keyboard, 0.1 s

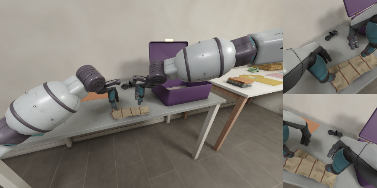R -17 333 556, -20 98 2, -22 -7 97, 30, tips 22 33 154, 30 83 155, 5 83 155. L -159 340 524, 16 98 10, 14 7 -99, 50, tips 21 -23 153, 30 -93 155, 5 -93 154. Base. Head -16 28. Camera 1211, 0 47 88, 100 0 0

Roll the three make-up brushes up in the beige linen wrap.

R> a1 f5 x1 L> f4
